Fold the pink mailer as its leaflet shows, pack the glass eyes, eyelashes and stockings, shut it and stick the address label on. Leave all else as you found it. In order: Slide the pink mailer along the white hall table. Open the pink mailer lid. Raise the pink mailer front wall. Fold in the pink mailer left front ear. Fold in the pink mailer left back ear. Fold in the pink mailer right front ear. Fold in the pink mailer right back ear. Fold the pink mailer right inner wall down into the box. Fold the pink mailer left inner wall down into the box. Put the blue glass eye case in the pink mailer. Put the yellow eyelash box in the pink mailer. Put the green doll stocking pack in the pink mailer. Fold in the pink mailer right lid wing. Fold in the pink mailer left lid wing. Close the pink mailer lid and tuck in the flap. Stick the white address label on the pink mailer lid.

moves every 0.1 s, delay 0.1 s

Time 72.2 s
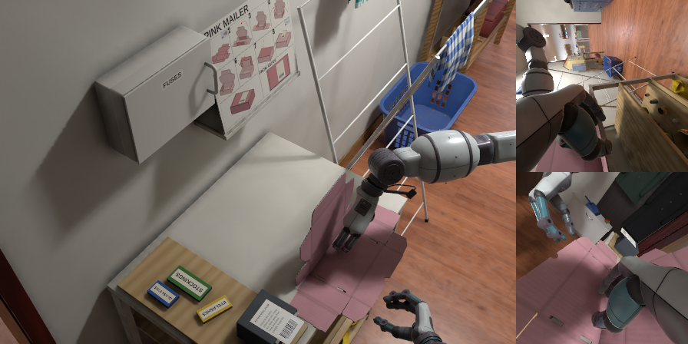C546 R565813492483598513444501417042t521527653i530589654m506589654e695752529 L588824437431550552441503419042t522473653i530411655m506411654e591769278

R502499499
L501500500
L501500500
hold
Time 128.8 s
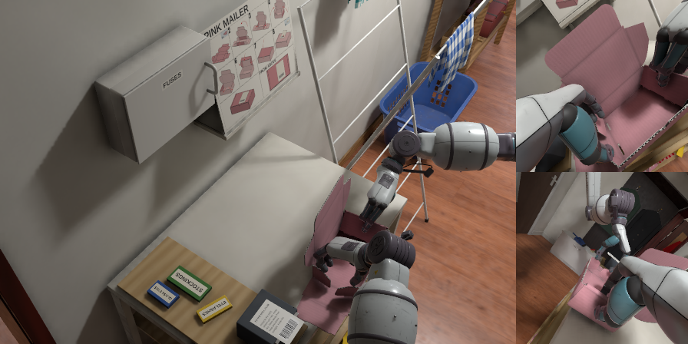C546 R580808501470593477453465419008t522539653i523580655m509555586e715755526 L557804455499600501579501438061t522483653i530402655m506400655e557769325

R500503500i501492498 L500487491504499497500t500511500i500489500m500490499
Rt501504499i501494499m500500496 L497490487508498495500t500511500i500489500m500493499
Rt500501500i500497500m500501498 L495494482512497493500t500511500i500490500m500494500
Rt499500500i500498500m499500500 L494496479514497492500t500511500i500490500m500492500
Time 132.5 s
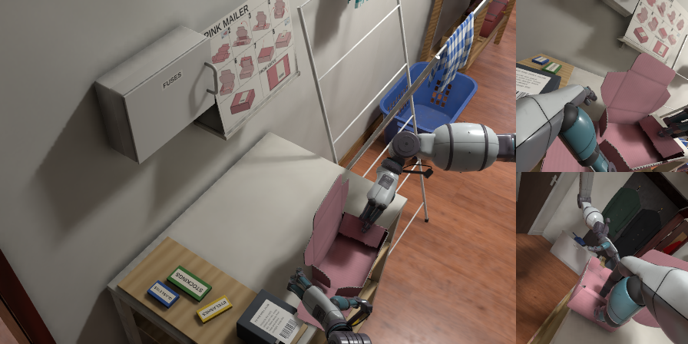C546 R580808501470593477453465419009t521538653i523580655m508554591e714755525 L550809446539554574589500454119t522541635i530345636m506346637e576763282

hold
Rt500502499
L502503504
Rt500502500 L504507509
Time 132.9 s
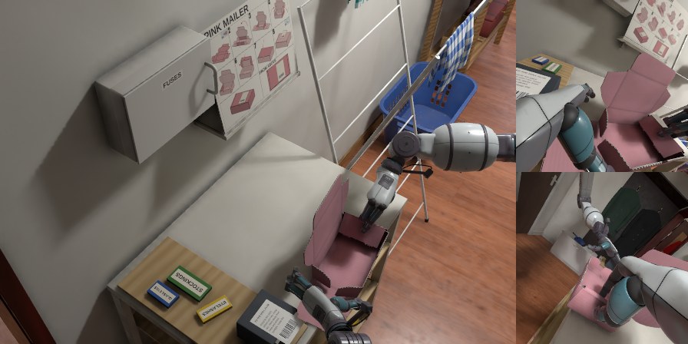C546 R580808501470593477453465419009t521538653i523580655m508554591e714755525 L550809446539554574589500454119t522545630i530340631m506340631e576763282

Ri500499499m500500501 L506511515
L508513519
L508512518
L506510514
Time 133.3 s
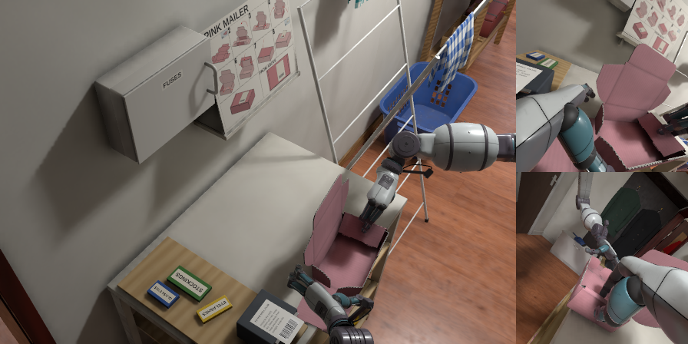C546 R580808501471593477453465419009t521538654i523580655m508554591e714755525 L552813452539554574589500454119t522545630i530340631m506340631e578768288

Rt501504499i501497500m500500499 L505508511
Ri501496500m500500498 L505507508
Rm500500497 L503504505
Rt500503499i500497499 L501501502
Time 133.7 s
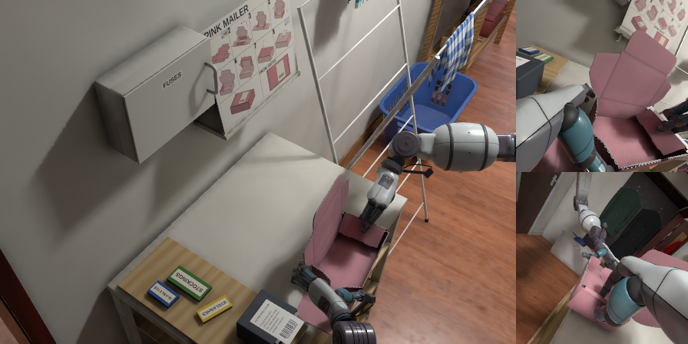C546 R580808502471593477453465419008t521538653i523580655m508554591e714755525 L555817457539554574589500454119t522545630i530340631m506340631e580773293

R500500500 L500499500500501500500
Rt501502499i500498499
Rt500502500m500500501 L500500500500500500500
Rt500504499i500497499
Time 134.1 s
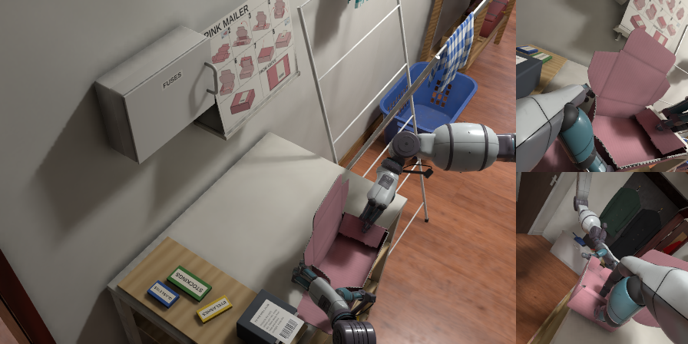C546 R580808501470593477453465419008t522538653i523580655m508554589e714755525 L555817458540554574588500453119t522545630i530340631m506340631e580773293

Rt501507498i501495499m500500499 Lt500498501i500503502m500501501
Rt501508498m500500496 Lt500495504i500506505m500505505
Ri501494499 Lt500493508i500509508m500508508
Ri500494499m500500496 Lt500497505i500510510m500510510
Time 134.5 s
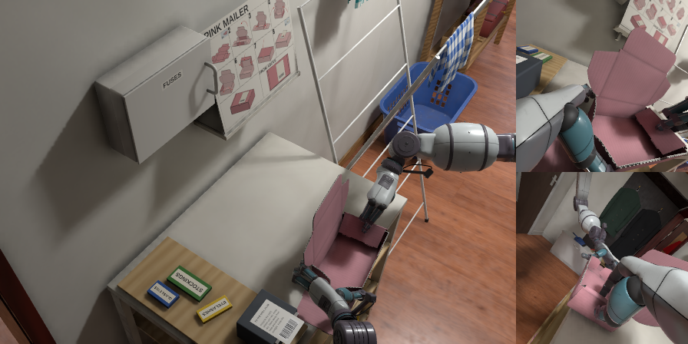C546 R580808502470593477453465419007t522540653i524580655m509554588e714755525 L555817458539554574588500453119t522543631i530343633m506341633e580773293

Rt500505499m500500496 Lt500502497i500511509m500511509
Rt500504499i500496499m500500496 Li500512509m500511509
Rt500503499i500497499m500501498 Li500511508m500511508
Rt500502500i500498500m500500501 L500500500t500501499i500500499m500511507
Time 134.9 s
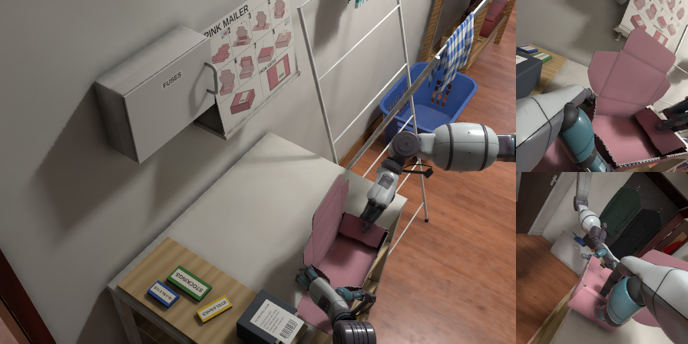C546 R580808502471593477453465419006t522540653i523579655m509554582e714755525 L555817458539554574588500453119t522543632i530355644m506354645e580773293

Rt501502500i500499500m500500503 Lt500497502i500503500m500501499
Rm500499504 Lt500491507i500507502m500500498
Rt500502499m500500504 Lt500482511i500516506m500504499
Ri500499499m500500504 Lt501482511i500516506m500508502
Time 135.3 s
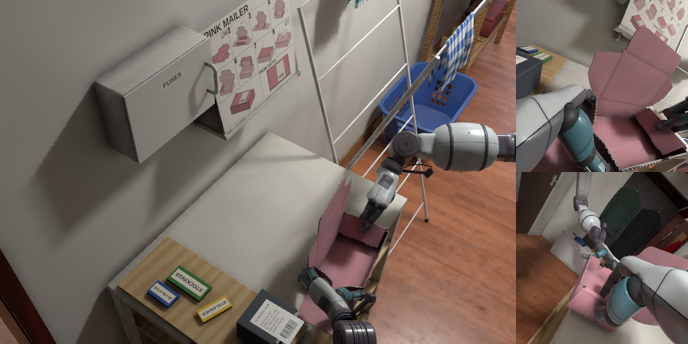C546 R580808502470593477453465419008t521538653i523579655m509554585e714755525 L555817458539554574588500453119t521540633i530361647m506361648e580773293

Rt500502500m500500504 Lt501485508i500513504
Lt500491504m500504502
Rt501506499i500497500 L501500500t499490505i499513505m500506503
Rt501509497i500495499m500500497 Lt499481507i499520507m500512505
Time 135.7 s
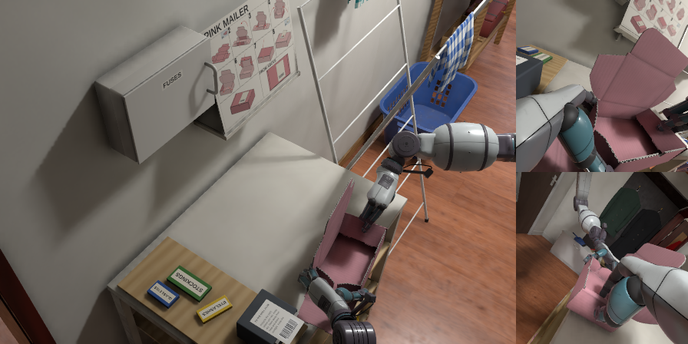C546 R580808502471593477453465419009t521537654i523580655m509554589e714755525 L555817458539554574589500453119t522524644i530372651m506369650e580773293

Rt501507498m500500496 Li499522507m500511504
Rt501505499i500497500m500500496 L500500501t499485504i500522506
Ri500498500 Lt499491502i500521506m500506501
L501500502t499496500i500517505m500503501
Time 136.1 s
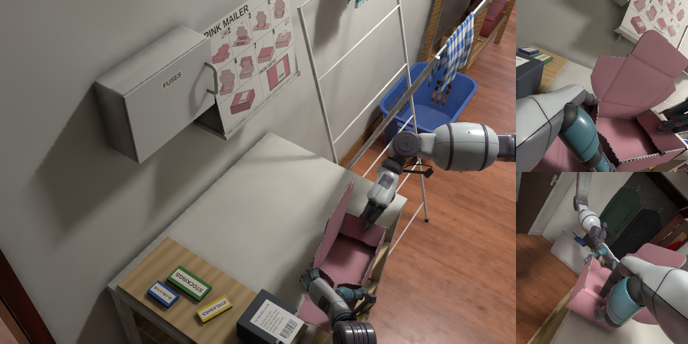C546 R580808502471593477453465419008t521538653i523578655m509554586e715755525 L555817457539554574589500454119t521522647i530366652m506372654e580773293

Rt501504499i500499499 Lt499498499i500515505m500501501
Rm500500501 L501499501t500499499i500513504
Rm500500502 Li500513504
Rm500500503 Lt499495502i500516505m500503500
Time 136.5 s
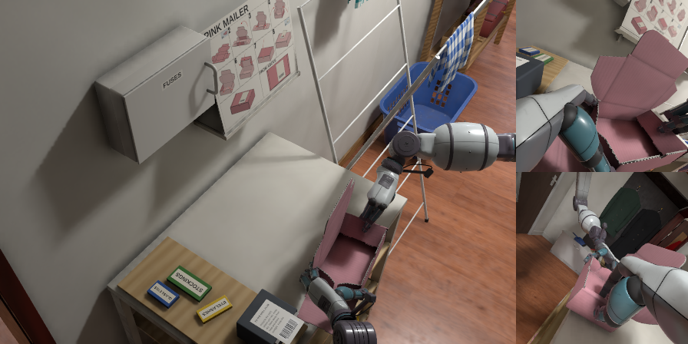C546 R580808502471593477453465419008t522538653i523579655m509554585e715755525 L554817457538554575589500454119t521525645i530366652m506373655e581774293

Rt500508498i501496499m500500501 L502499500t498494502i500517505m500504500
Rt500511497i501494499m500500497 Li500517505
Rt500512497i501493499 Lt499493502i500515504m500502500
Rm500500496 Lt499494502i500513504m500501500
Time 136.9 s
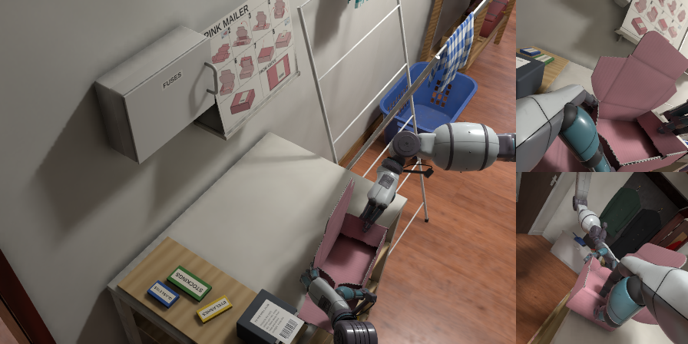C546 R580808502471593477453465419007t523539653i524578654m509554586e715755525 L554816457538554575589500455119t521527645i530369653m506375655e582774293

Rt499508498i500494499m500500496
Rt499506499i500497499
Rt499504499i500498499m500501498 Lt499495501i501514504
Rt499503499i500499499m500501501 Li501513504
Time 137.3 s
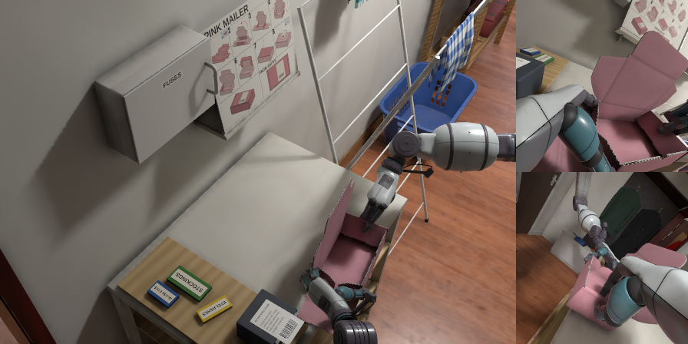C546 R580808502471593477453465419006t522540653i523577655m509554581e715755525 L554816457538554575589500455119t521527645i530368653m506375655e581774293

Rt499502500i500499500m500500503 L502500501
Ri500499500m500500504 Lt499496501i500514504
Rt499505499i500497500m500500503
Rt499504499i500498500
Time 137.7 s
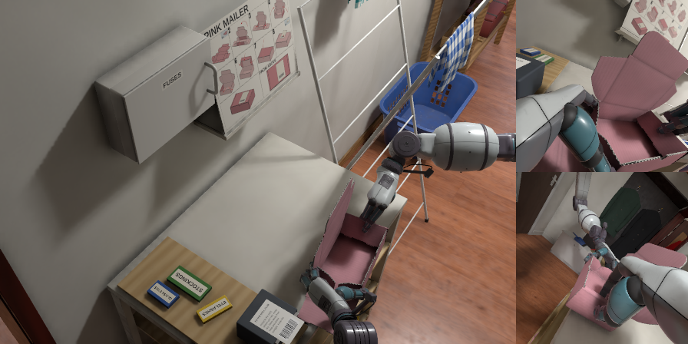C546 R580808502471593477453465419007t522538653i523578655m509554583e715755525 L554816457538554575589500455119t522526645i530367652m506375655e582774293

Rt499503499i500499500m500500501
R499501500500499500500t499502499m500500502
R499501499503498499500m500500503
R499503497508496497500t499502500i500500499m500500503
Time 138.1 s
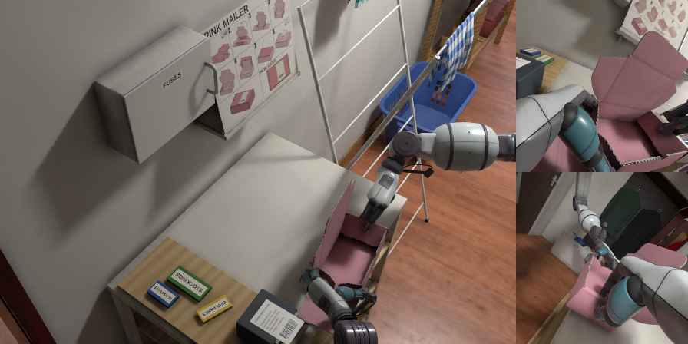C546 R580808502471593477453465419007t522538653i523578655m509555586e714755525 L554816457538554575589500455119t522526645i530367652m506375655e582774293

R498506495515496493500m500500503
R497510493520496489500t499501500
R497511495518498490500t500505499i500497500
R498509497513500493500t501510497i501494499m500500497
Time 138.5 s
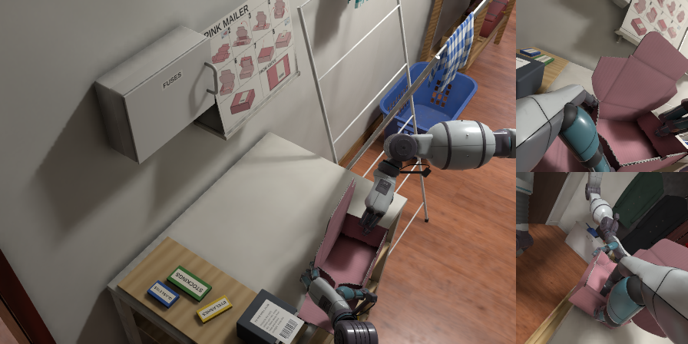C546 R580811501481598495455487412009t521537654i523580654m509554589e709751529 L555816457538554575589501455119t521526645i530367652m506375655e582774293

R499505499507501497500t501513497i501493499m500500496
R500502499t501508498i501495499m500500496
Rt501506499i500498500m500500496
Rt501504499i500499500m500500496
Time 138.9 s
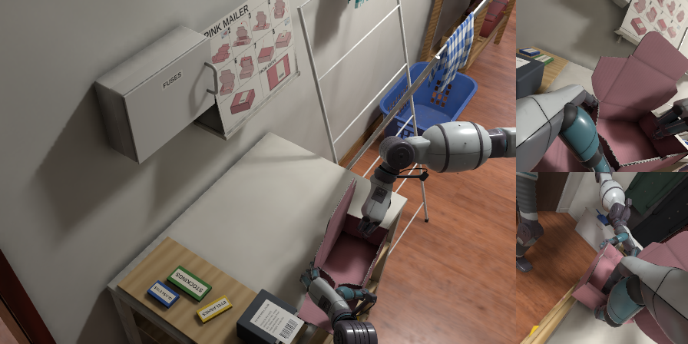C546 R579813501487599507454500411005t521540653i524576654m509555586e706750530 L554816457538554575589501454119t520526645i530367652m506375655e582774293

Rt501506499m500500498 Lm500501500
R499502500t502514496i501493498
R500503500t503523492i503484494
R500503500t503527490i503480493m500501499 Lt501496501
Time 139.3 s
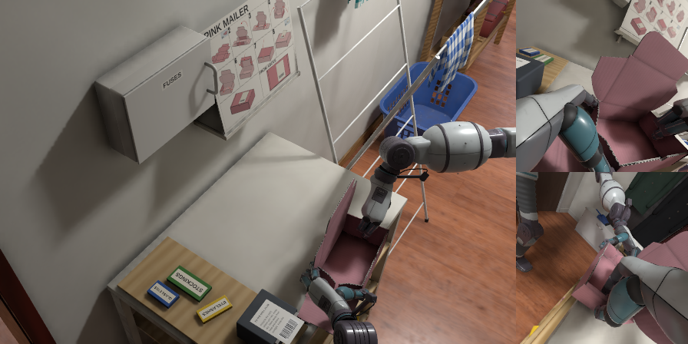C546 R579813501487599507454500411004t522540653i524576654m509555583e706750530 L555816457538554575589501454119t520526645i530367652m506375655e581774293

R500502500m500501497
R499501500i502486495
R500502500m500500498
R500502500t502521492
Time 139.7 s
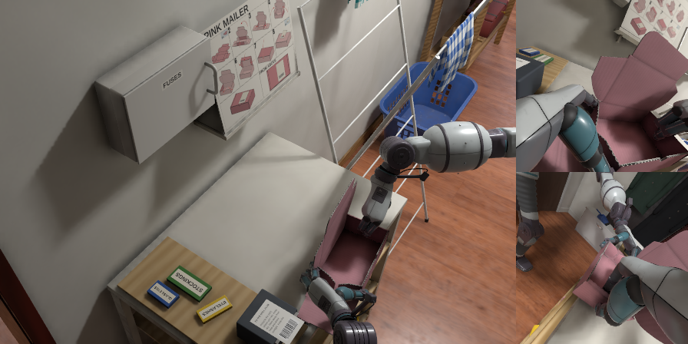C546 R580813501487599507454501411000t522546651i525570653m509556580e706750530 L554816457538554575589501454119t520526645i530367652m506375655e581773293

R500502501m500500499
hold
hold
hold
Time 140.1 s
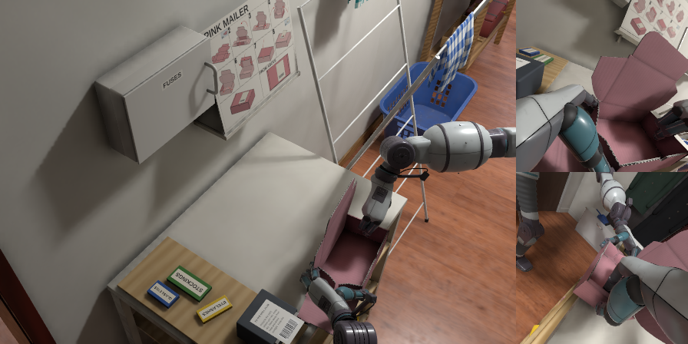C546 R580813502486599507454500411000t522547651i524571653m509556579e706750530 L555816457538554575589501454119t520526645i530367652m506375655e581773293

R499503500
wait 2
R501504499500501500500t502517494i502487495
R503506498t502514495i502489496
R503508499t502512496i501491497
R502511499499500499500t503511497i501492498
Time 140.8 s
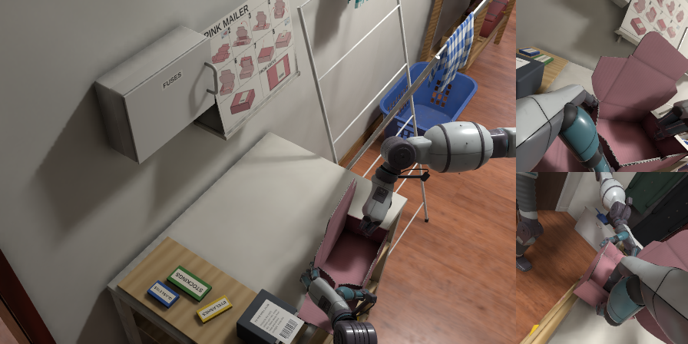C546 R580814502486599508453500412000t521547651i524571653m509556579e707750530 L555816457538554575589501454119t520526645i530367652m506375655e581773293

R502514499t503510497i501493498
R501514499t502509498i502491497
R502514500t501509497i501492497
R502515500t501509498
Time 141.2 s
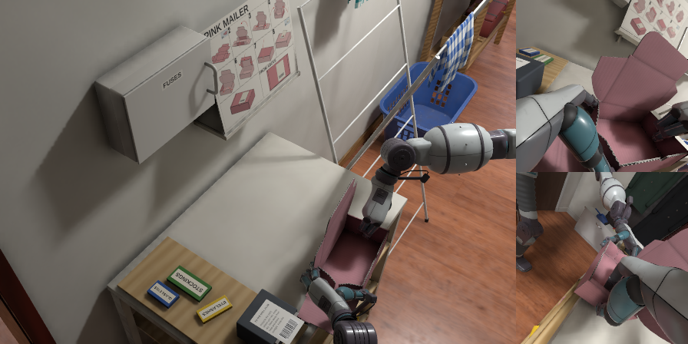C546 R580815501486599507453500412000t522546651i525571653m509556577e707751529 L555816457538554575589501454119t521526645i530367652m506375655e581773293

R502515500i501494498
hold
R503515501
Rt502510497
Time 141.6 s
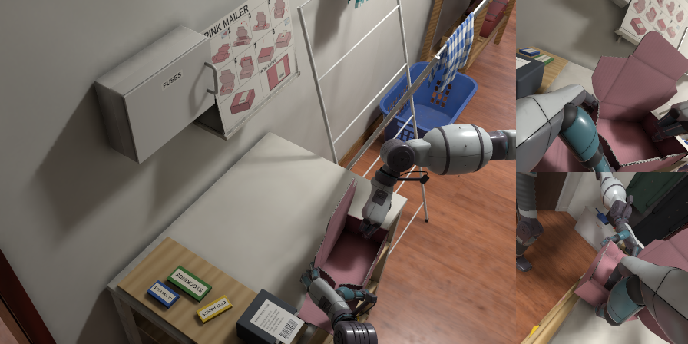C546 R580816501486599507453500412000t521544652i525569652m509556575e707751529 L555816457538554575589501454119t521526645i530367652m506375655e581773293

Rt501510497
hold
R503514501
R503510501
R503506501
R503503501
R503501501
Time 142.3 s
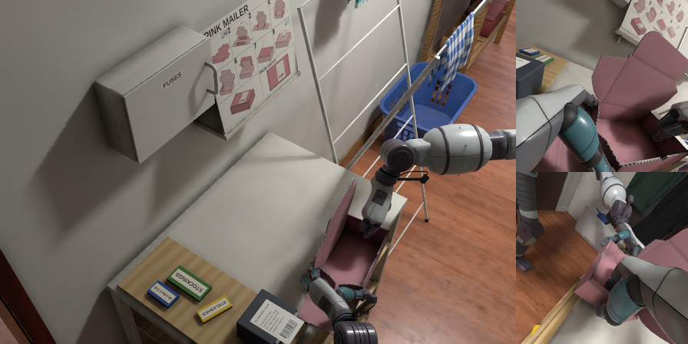C546 R580816501487599508453501412000t521544652i525570652m509556576e707751529 L555816457538554575589501454119t521527645i531367652m506375655e581774293

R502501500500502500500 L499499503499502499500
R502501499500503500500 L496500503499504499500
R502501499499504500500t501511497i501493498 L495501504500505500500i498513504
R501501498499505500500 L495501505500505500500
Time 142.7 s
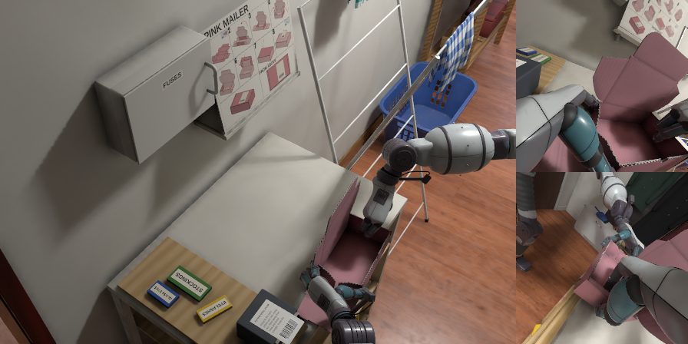C546 R582815501487599508451501413000t522544652i525570653m509556578e708751529 L554816458540554574588500452119t522526645i530369653m506375655e577771293

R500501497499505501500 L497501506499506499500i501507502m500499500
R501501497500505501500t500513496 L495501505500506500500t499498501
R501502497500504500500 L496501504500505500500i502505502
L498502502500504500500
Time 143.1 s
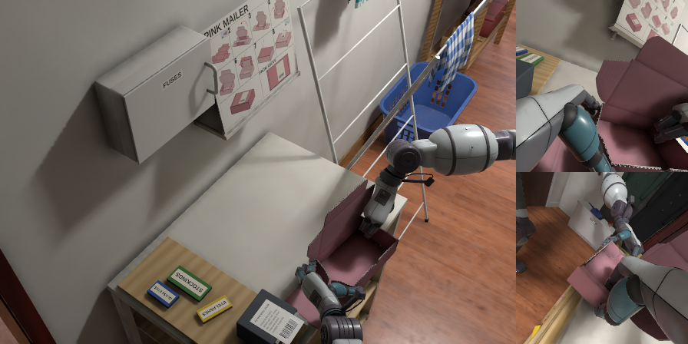C546 R582815501487599509445500417000t522543653i525569653m509556578e711751529 L551816460545554571584501446119t522525645i528374655m506374655e567765296

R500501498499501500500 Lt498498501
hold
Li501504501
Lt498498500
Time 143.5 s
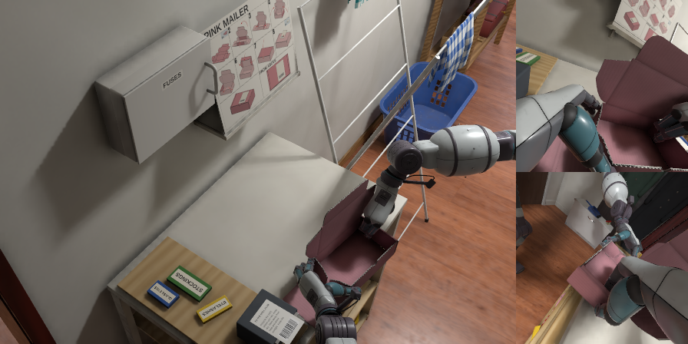C546 R582815501488599509443500418000t522543653i525569653m509556578e711751529 L551816460547554569582500443119t522526645i529374655m506374655e563762297

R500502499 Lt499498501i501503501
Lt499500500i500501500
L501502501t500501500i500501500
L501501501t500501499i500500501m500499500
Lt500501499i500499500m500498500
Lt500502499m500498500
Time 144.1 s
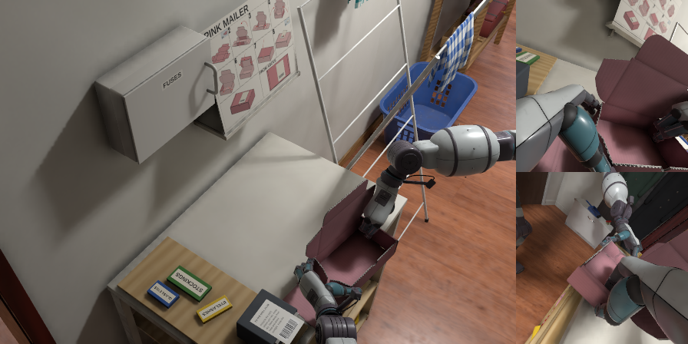C546 R582815501488599509443500418000t522543653i525569653m509556578e711751529 L551816460548554569582500443119t522527645i529372654m506374655e562762297

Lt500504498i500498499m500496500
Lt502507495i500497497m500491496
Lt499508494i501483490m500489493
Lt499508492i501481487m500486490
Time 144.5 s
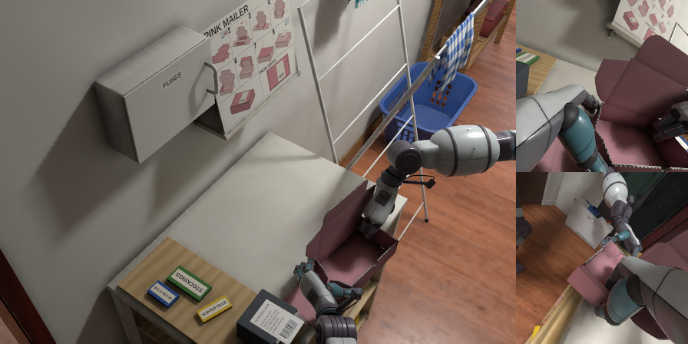C546 R582815501488599509443500418000t522543653i525569653m509556578e711751529 L551816460548554569582501443119t522530643i529371654m506370655e562762297

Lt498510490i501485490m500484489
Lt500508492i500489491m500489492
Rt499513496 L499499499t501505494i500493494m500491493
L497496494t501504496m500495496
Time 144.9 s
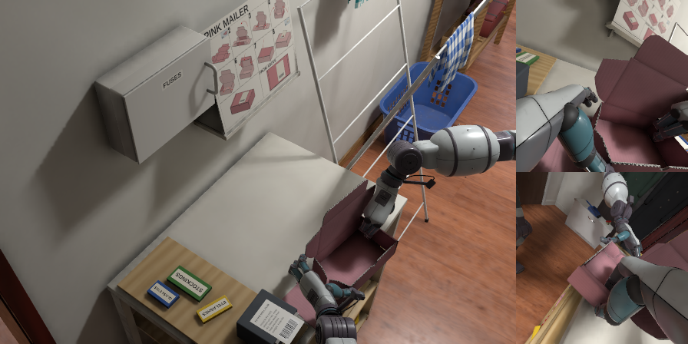C546 R582815500488599509443500418000t522543653i525569653m509556578e711751529 L551816460548554569582501443119t521542632i530351640m506351641e562761297

L494491486t500502498
L489484476t500500499
L486479470t500499501
L488481473t500497502
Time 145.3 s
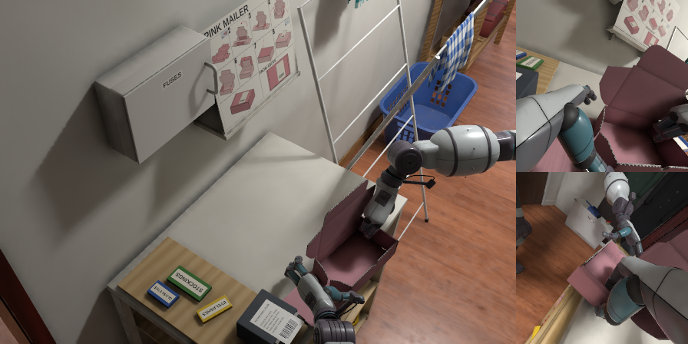C546 R582815500488599509443500418000t522544653i525569653m509556578e711751529 L548812454547555569582501443119t521545630i530346636m506346638e560756291

Rt500512496 L492487481t501497502
L496494491t501497502
Lt501497502
Lt500497502
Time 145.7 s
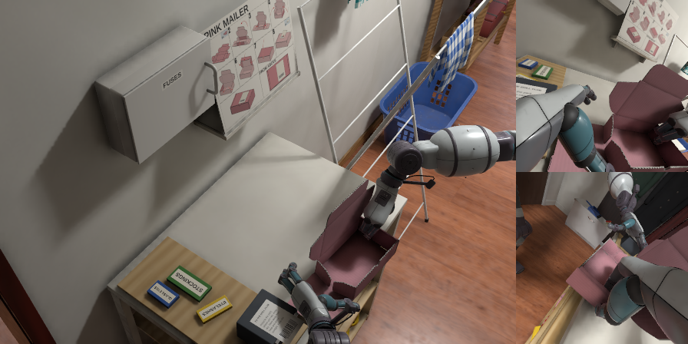C546 R582815500488599509443500418000t521544652i525569653m509556578e711751529 L545806446547554569582501443119t521542632i530346636m506346638e557746284

Lt500498502
hold
Lt500497504i498503504m500509503
Lt503491508i495511510m500543505
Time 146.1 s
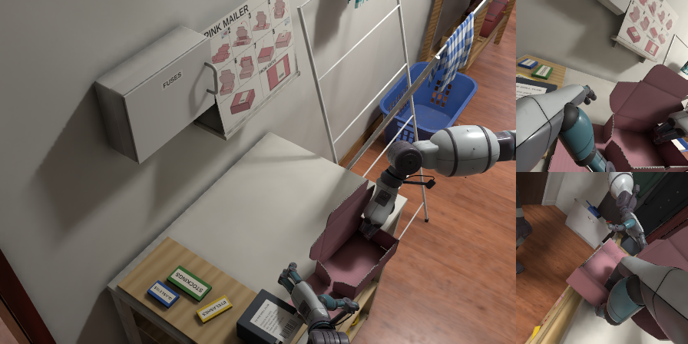C546 R582815500488599509443500418000t521544652i525569653m509556578e711751529 L545806446548554569582501443119t522538635i530346636m506346638e557746284

Lt499483513i494517513m501582484
Lt498482512i494518511m502581462
Lt496484509i497516508m502550457
Lt500491504i498509504
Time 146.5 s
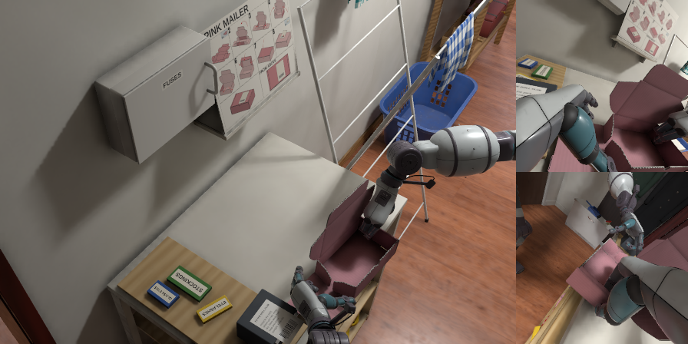C546 R582815500488599509443500418000t521544652i525569653m509556578e711751529 L545806446548554569582501443100t521520649i523364650m507435614e557746284

Lt502496502m501504490
Lm501502493
Rt500514495i501491497 L500500500t501493502i500502501
Rt501522492i503484494 L501499498499501503500t500490501i500504501
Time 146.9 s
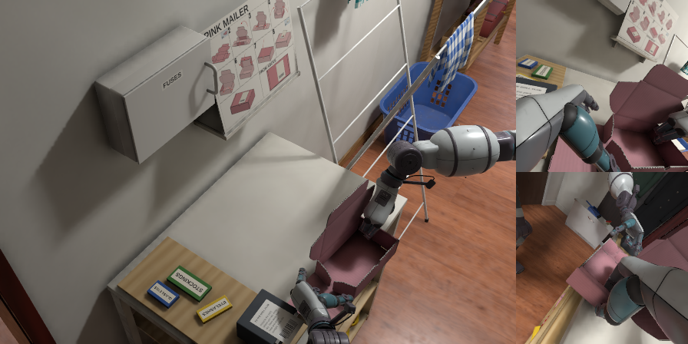C546 R582815500488599509443500418000t521544652i525569653m509556578e711751529 L545806446548554569582501443086t522514652i521371653m509445595e557746284

L502498496499503507500t500488501i500507502
R497501503t501524491i503483493 L505496493499505512500t500489500i500509501
R494501505 L508494491499507516500t500489500i500510501
R491501507 L509494488499509520500t500489500i500510500
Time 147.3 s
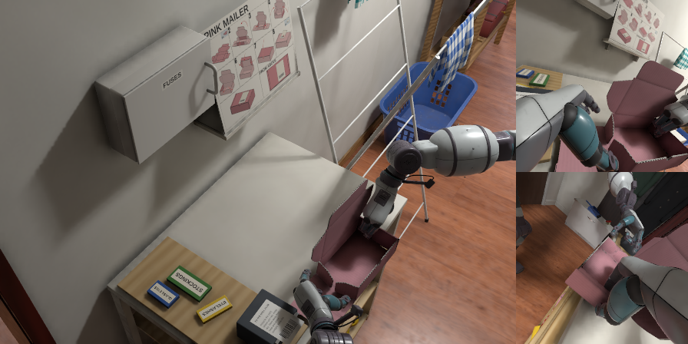C546 R581815501488599509443500418000t521545652i525568653m509556578e711751529 L546804443543562566578511438065t522499653i522381655m509445593e558745282

R489501508 L509493488499510521500t500489500i500510500
R489501507 L509494488499509521500t500489500i500510500
R492501506 L510494487499509521500t500489500i500510500
R496501504 L511494487499510521500t500490500i500510500
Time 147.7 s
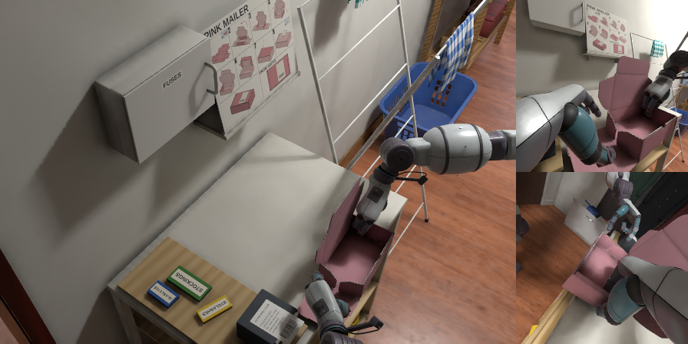C546 R577815504488599508443500418000t520545652i525568652m509556578e707752529 L549802438532573560564530430047t522487653i522392655m509445593e560742277

L510494488499510521500t500492500i500510500
L509496489498510521500t499492500i500510500e498486491
L509497489497510520500t499492500i500511500
L507498490496510520500t500491500i501511500
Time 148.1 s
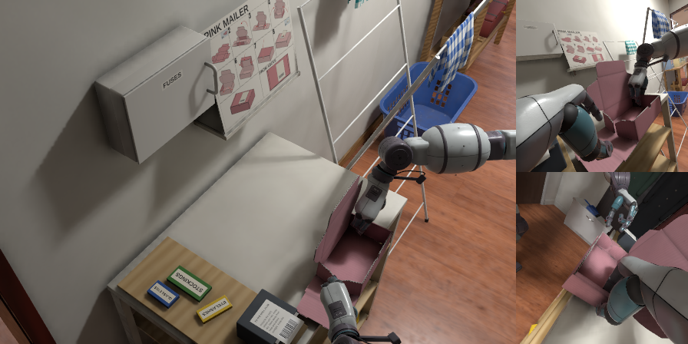C546 R576815504488599509443500418000t520545652i525568652m509556578e706752529 L553800432512583554537547420028t521474653i522407655m509445593e561737272

L507500490495511520500t500490500i501511500
L506502491494511520500t500495500i501507500
Rt504524491 L505503492493511519500t500496500i501506500
L504504493493511518500t500499499i500504499
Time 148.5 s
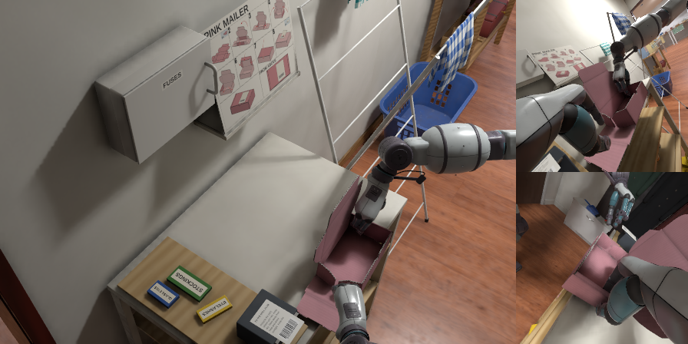C546 R576815504488599509443500418000t520545652i525568652m509556578e706752529 L555801428493588547509547412013t521465654i523419655m509445593e558731270

L504504493492511518500t501491497i502511497m500500498
L505506493491511519500t500498500i500501500m499500500
L504506493491511519500t500496499i500504499m500500499
L504506493491511518500t500492498i501508498m500500496
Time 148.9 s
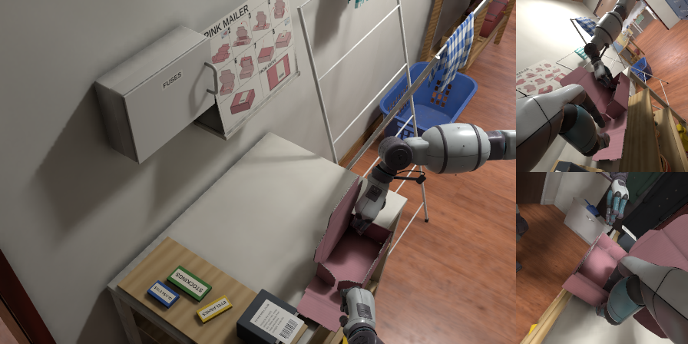C546 R576815504488599509443500418000t520545652i525568652m509556578e706752529 L556802425476589540485537408003t522460652i524426654m509445592e552724272

L504506493491510518500t500502501i500498501m500500501
L505506493491510518500i499493502
L505506493491511518500m500500503
L503506493492511518500
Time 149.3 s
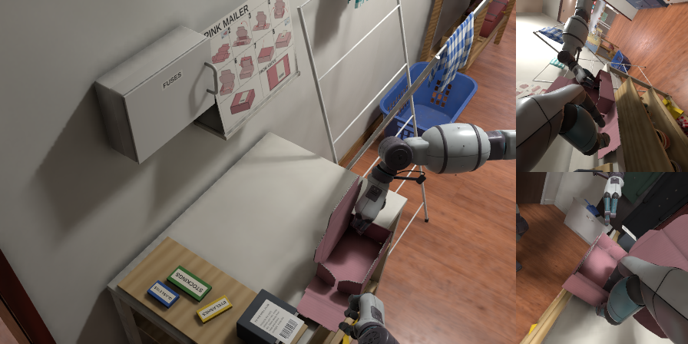C546 R576815504488599509443500418000t520545652i525568652m509556578e706752529 L557805421455583533460514409006t522461653i524423655m508446592e549721275

L503506493493509517500
L503505495494507512500
L502503497496504507500e495499505
Re500498502 L501501499498502503500
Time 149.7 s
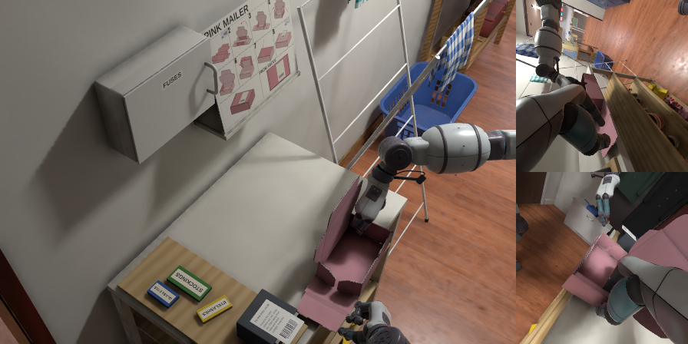C546 R576815505488599509443500418000t520545652i525568652m509556578e706752529 L558807418442575532448496415008t522462653i523422655m509445593e547721277

hold
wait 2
R500502500t504518494i502488496
Rt501506498i501496498
Rt500499500i500501500
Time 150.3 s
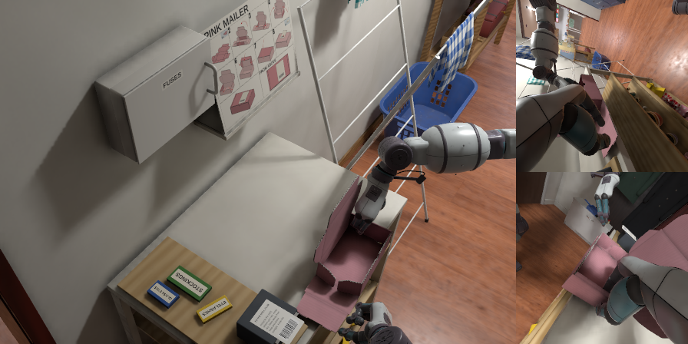C546 R576815505488599509443500418000t520545652i525568653m509556578e705751529 L558807418441574532447494415008t522462653i523422655m509445593e546721278

hold
Ri500501500
Rt500500499
Rt500498500i499503500
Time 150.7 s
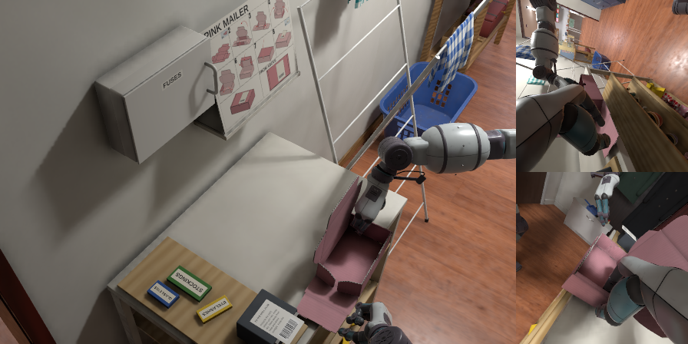C546 R576815504488599509443500418000t520542653i525570653m509556578e705751529 L558807418441574532447494415008t522462653i523422655m509445593e546721278

R500500501t500492500i498509501m500498504
R501493500t501487500i497516501m500499507
R503484499t501488500i497518501m499499513
R504473499t501494500i498515500
